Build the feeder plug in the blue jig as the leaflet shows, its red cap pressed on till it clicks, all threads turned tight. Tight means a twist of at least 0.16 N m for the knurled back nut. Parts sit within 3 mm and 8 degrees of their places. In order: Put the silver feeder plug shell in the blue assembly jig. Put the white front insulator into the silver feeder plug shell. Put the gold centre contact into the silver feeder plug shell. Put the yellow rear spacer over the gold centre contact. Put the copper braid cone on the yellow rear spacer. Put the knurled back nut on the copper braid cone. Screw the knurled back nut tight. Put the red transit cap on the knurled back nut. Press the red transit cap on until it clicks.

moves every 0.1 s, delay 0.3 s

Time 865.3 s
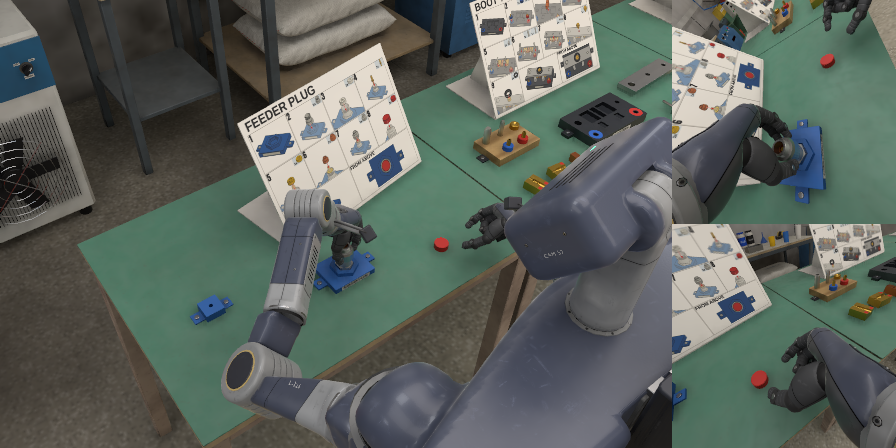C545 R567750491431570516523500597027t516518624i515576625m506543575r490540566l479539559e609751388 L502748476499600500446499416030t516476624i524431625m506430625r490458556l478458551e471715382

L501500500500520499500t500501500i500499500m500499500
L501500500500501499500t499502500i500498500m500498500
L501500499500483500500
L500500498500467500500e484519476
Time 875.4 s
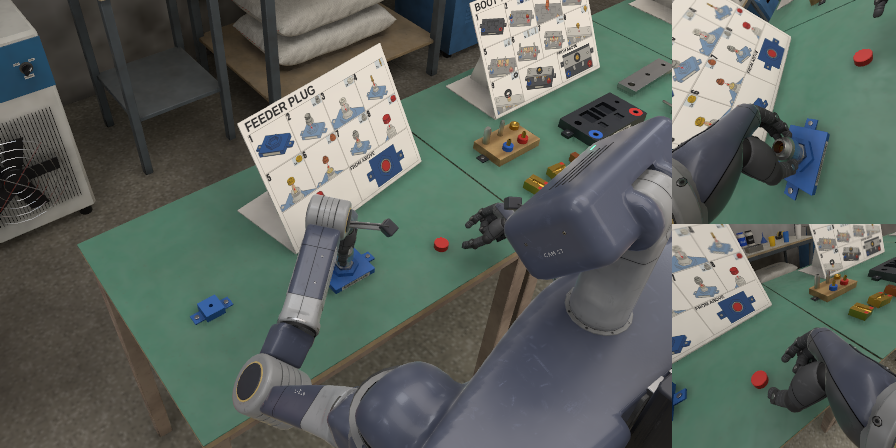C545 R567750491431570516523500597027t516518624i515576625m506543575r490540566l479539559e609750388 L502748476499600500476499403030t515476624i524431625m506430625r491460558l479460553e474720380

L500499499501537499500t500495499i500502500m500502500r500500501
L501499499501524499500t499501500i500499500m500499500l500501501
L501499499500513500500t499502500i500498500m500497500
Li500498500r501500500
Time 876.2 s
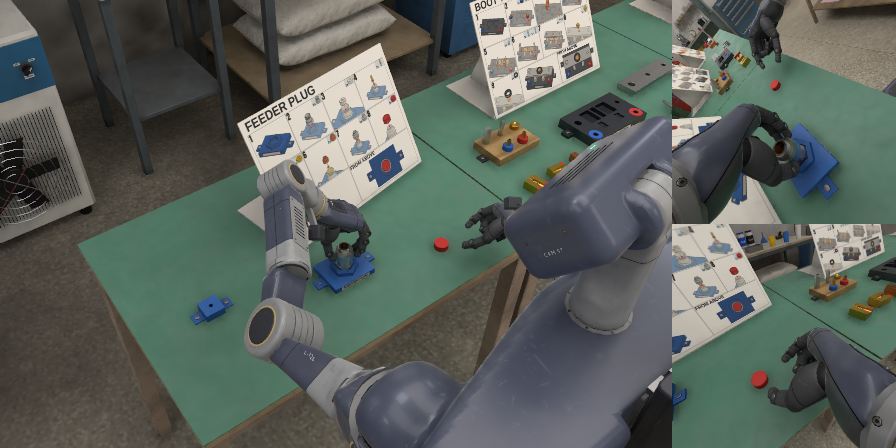C545 R567750491431570516523500597027t516518624i515576625m506543575r490540566l479539559e609750388 L502748477500600501406500465036t516480625i524430625m506428625r490459558l478460552e479705395

L500500498500469500500
L500499498500458500500t500499499
L501499498500453500500
L501499499500452500500i500499500r499501502l501500502e505525483
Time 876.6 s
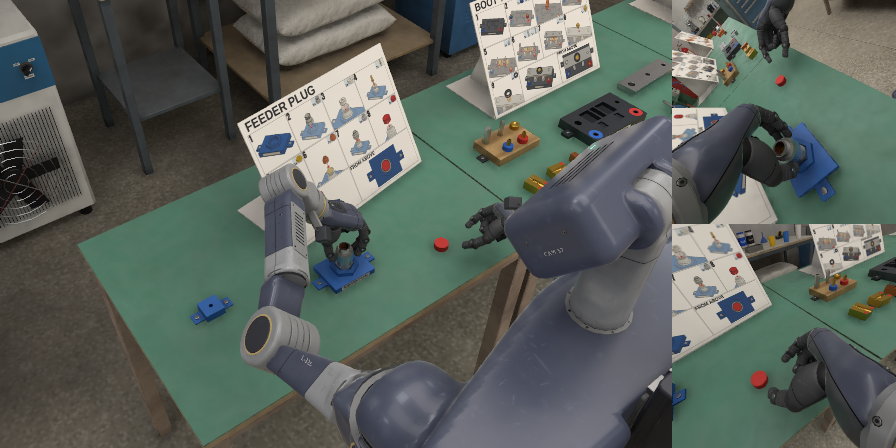C545 R567750491431570516523500597027t516518624i515576625m506543575r490540566l479539559e609750388 L502748477500600500412500452037t515480625i524429625m506428625r491459557l478460552e476708391

L501499499501451500500
L501499499501451500500t500500501r499500503l501501502
L500499500500451500500r500500503l500500502
L500500500500450500500l500500502
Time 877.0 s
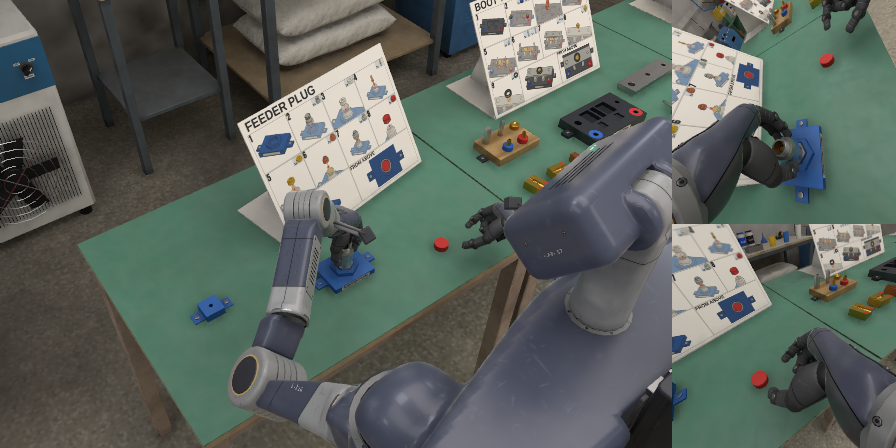C545 R567750491431570516523500597027t516518624i515576625m506543575r490540566l479539559e609751388 L502749477499600500461500408036t515479624i524429625m506427625r491459558l478460552e474719381

L501500499500449500500r500500502l500500502
L501500499499449500500r500500502e527489528
L500500499499449500500r500500502l500500502
L500500499499449501500t500497500i499502500m500501500r500500504l500501503
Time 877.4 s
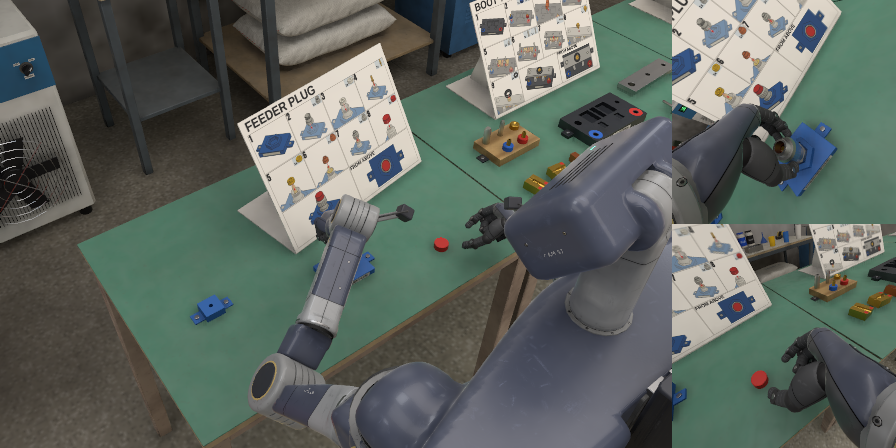C545 R567750491431570516523500597027t516518624i515576625m506543575r490540566l479539559e609751388 L502748477500600501535501406036t515479625i524428625m506427625r490460561l479460555e481723383

L501499498499458501500t500495500i499504500m500505500
L501499498499471501500t500498500i500502500m500502500
L500500498499490500500t501485496i499507498m500506498r500500499l501500500
L500500498499508500500t504470490i498513496m500512495r500500497l501499498
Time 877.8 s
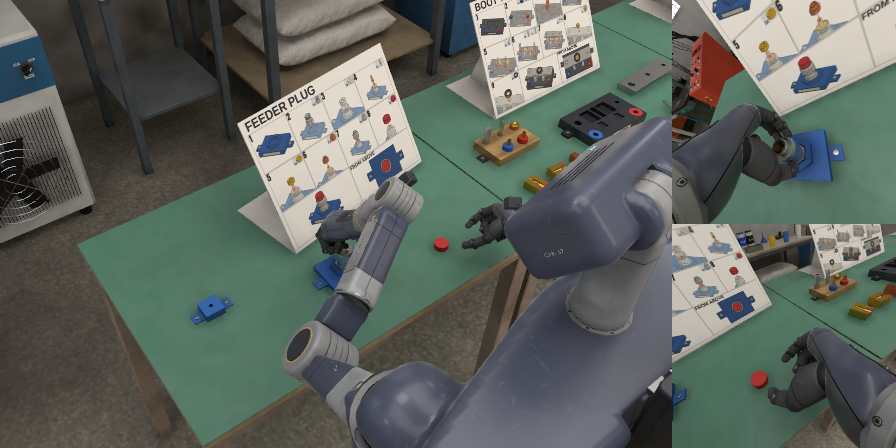C545 R567750491431570516523500597027t516518624i515576625m506543575r490540566l479539559e609751388 L502749477500600501590500457036t515479625i524428625m506427625r490460564l478460558e494718395

L499500498500527500500t504466487i498516495m499516494e477511485
L499499498500542500500t504468488r500500497l501500497
L500499498500549500500i498517495r500500497l500500498
L500500499500551500500t502470490i498516496l500500498
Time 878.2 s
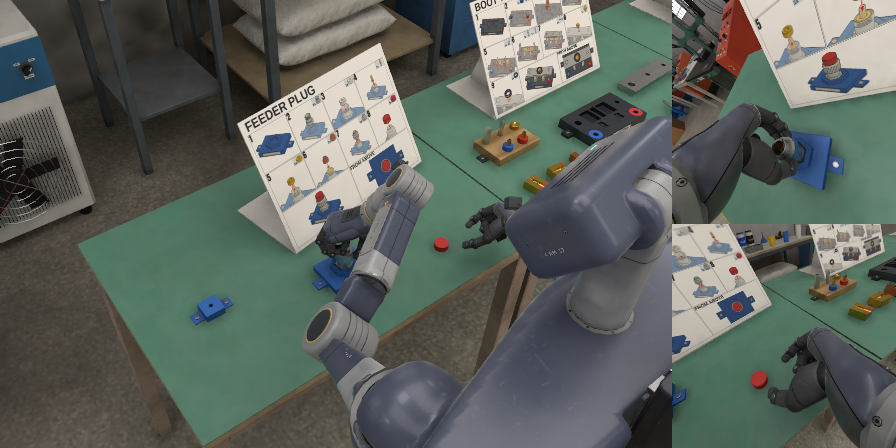C545 R567750492431570516523500597027t516518624i515576625m506543575r490540566l479539559e609751388 L502749477499600500597501474031t515475624i524430625m506429625r490460565l479461559e499715399

L500499499500551500500t501472490i498515496m501513495r500500497l500500498e471508474
L500499499500551500500t500475492i499513497m501511496r500500497l500499498
L500500499500551500500t499479493i499511497m501509497l500499498
L500499499500550499500t499482495i499509498m500508498r500499497l500499498
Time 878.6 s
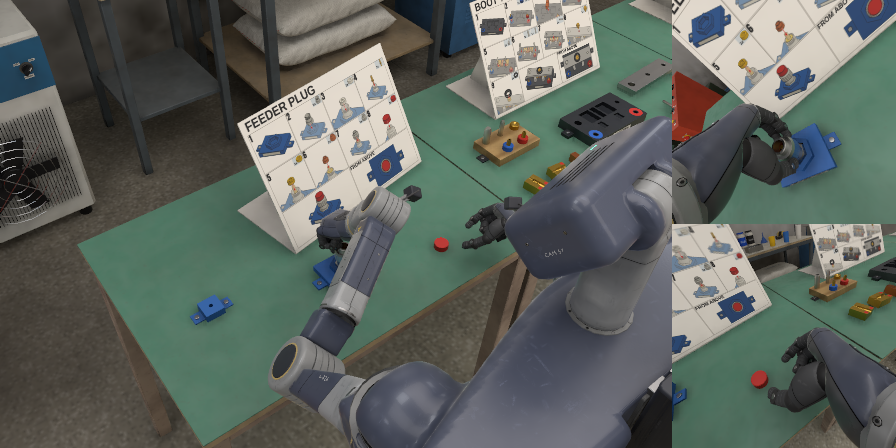C545 R567750491431570516523500597027t516518624i515576625m506543575r490540566l479539559e609750388 L502749477499600500558500418029t516475624i523431625m505430625r490460561l479460556e485722387

L500499499500549499500t499484496i499508498m500507498l500499498
L500499500500548499500t500484496l500499498
L500499500500549500500t500482495i499509498m500508497r499499499
L500499500500550500500t501479494m500509497
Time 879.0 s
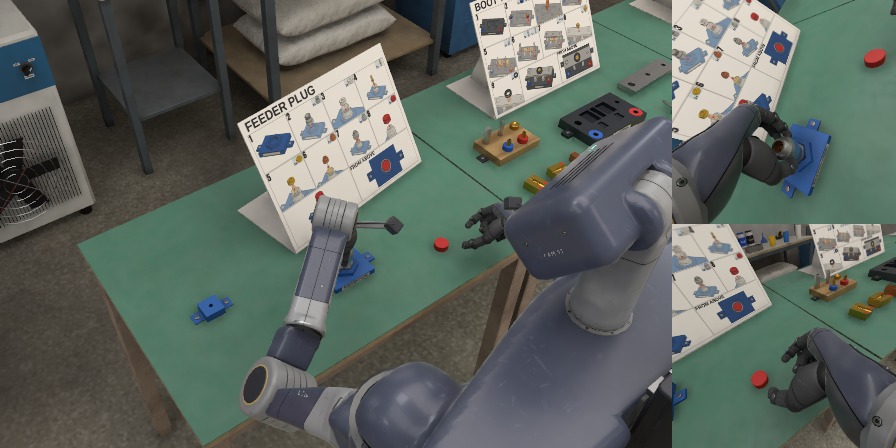C545 R567750491431570516523500597027t516518624i515576625m506543575r490540566l479539559e609750388 L502749476499600500485499401030t515475624i524431625m506429625r490460558l479459553e476722380

L500499500500544499500t500489498i499505499m500504499r500499500
L501499500500531499500t499500500i499500500m500500501r501501500
Lt499502500i500498500m500498500
L501499499500495500500t499502500m500497500
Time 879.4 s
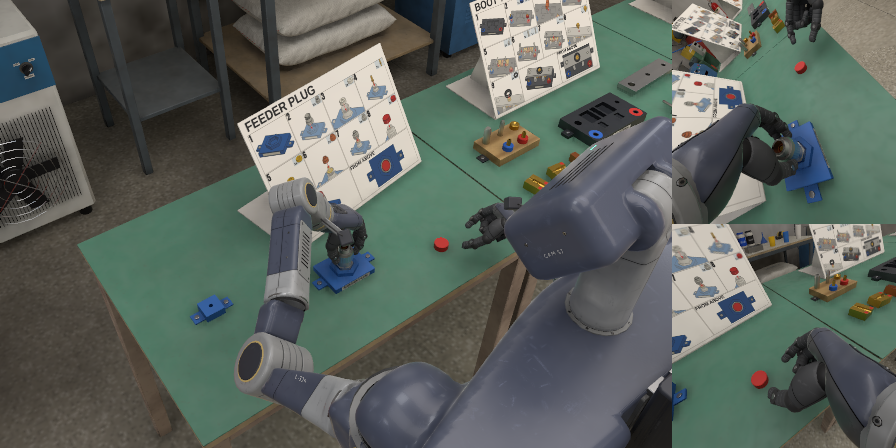C545 R567750491431570516523500597027t516518624i515576625m506543575r490540566l479539559e609750388 L502749476499600500422499437030t515476624i524431625m506430625r490458557l478458551e476713388

L501500499500477500500i500498500l500500501e488516482
L500500498500461500500i500499500m500501500
L500499498500453500500m500501500
L501499499501451499500r500500501l500501501
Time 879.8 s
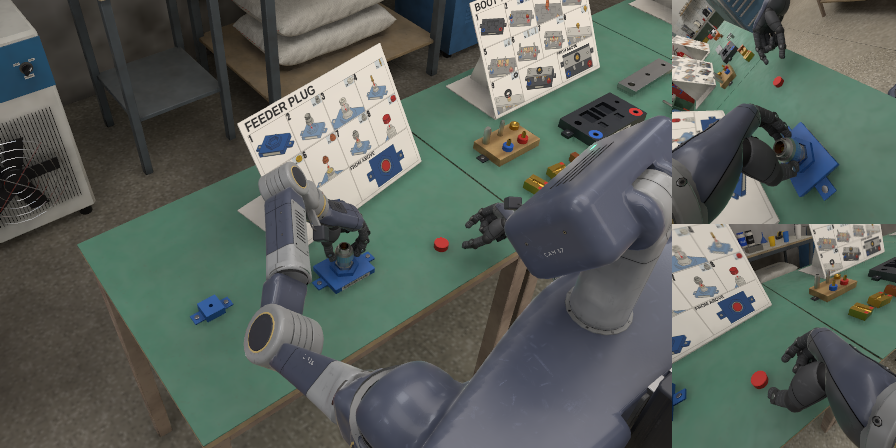C545 R567750491431570516523500597027t516518624i515576625m506543575r490540566l479539559e609750388 L502749477499600500410500457035t515479625i524429625m506428625r491459557l478458551e478708393

L501499499501451499500r500500502
L501499499500452500500
L501499499500451500500l501500501
L501500499500450500500
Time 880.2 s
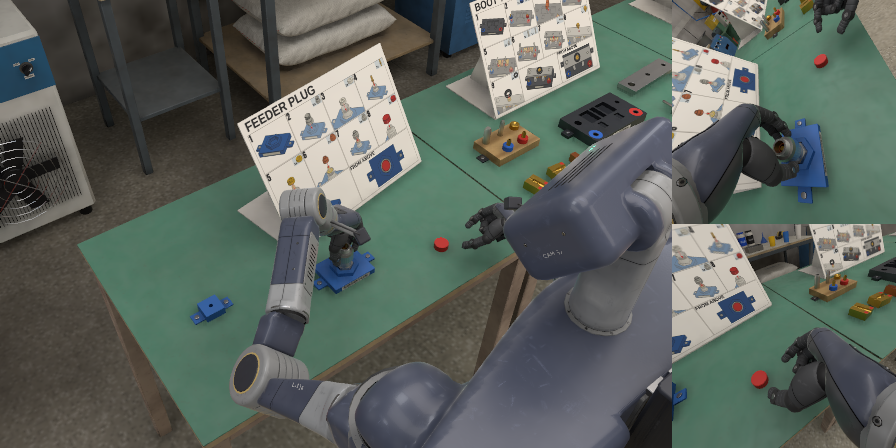C545 R567750491431570516523500597027t516518624i515576625m506543575r490540566l479539559e609751388 L502749477499600500455500411036t515479625i524428625m506428625r491459557l478459552e474718382

L500500499500449500500
L500500499500449501500e526490527
L500499499499449501500
L500499499499449500500
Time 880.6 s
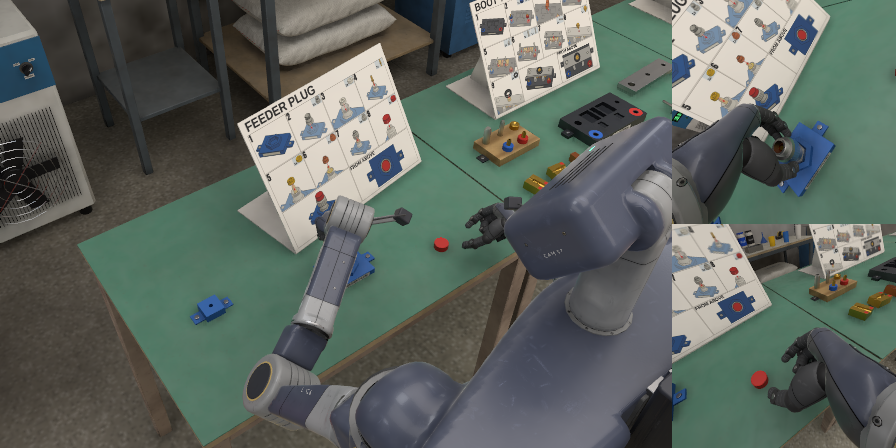C545 R567750491431570516523500597027t516518624i515576625m506543575r490540566l479539559e609751388 L502749477500600501527501404036t515479625i524428625m506428625r491459559l479459553e479723382

L501500499499454500500t500498500i500501500m500501500r499500507l500502506
L501500498499466501500t501485497i499506499m500506499r499500506l500502505
L501499497499482501500t503470491i498514497m500513496r499500503l500501502
L500499498500501500500t505458482i497520494m499520492r500500497l501500498
